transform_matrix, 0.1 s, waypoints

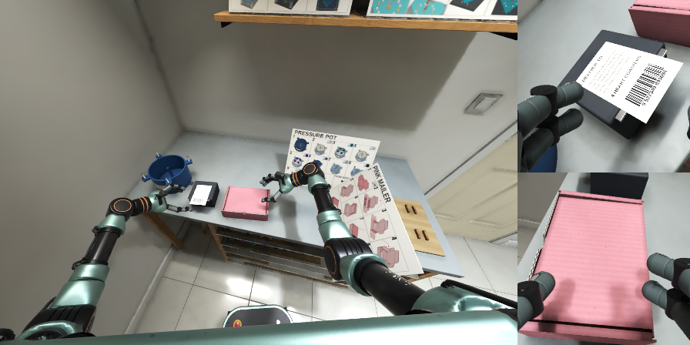R 596 -53 936, 12 80 -59, 99 -5 13, 68, tips 0 -46 145, 12 40 146, -12 37 146. L 594 316 932, 62 -57 -54, -78 -43 -45, 81, tips 0 74 145, 12 -23 147, -12 -23 147. Base. Head -3 48. Camera 133 -3 1580, 67 -3 -75, -5 -100 0
right matrix: -0.075 0.990 0.121 0.596 0.604 -0.052 0.796 -0.053 0.794 0.132 -0.594 0.936; gripper: 0.068; thumb: 0.000 -0.046 0.145; index: 0.012 0.040 0.146; middle: -0.012 0.037 0.146
left matrix: -0.030 -0.783 0.621 0.594 -0.703 -0.425 -0.570 0.316 0.711 -0.454 -0.538 0.932; gripper: 0.081; thumb: 0.000 0.074 0.145; index: 0.012 -0.023 0.147; middle: -0.012 -0.023 0.147
base: 0.000 0.000 0.000
head: -0.051 0.839

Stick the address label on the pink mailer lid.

right matrix: -0.080 0.990 0.119 0.596 0.606 -0.046 0.794 -0.053 0.792 0.135 -0.596 0.936; gripper: 0.059; thumb: 0.000 -0.041 0.145; index: 0.012 0.035 0.146; middle: -0.012 0.032 0.146
left matrix: -0.220 -0.742 0.633 0.584 -0.719 -0.316 -0.619 0.321 0.660 -0.591 -0.464 0.927; gripper: 0.064; thumb: 0.000 0.062 0.145; index: 0.012 -0.021 0.147; middle: -0.012 -0.021 0.147
head: -0.036 0.838
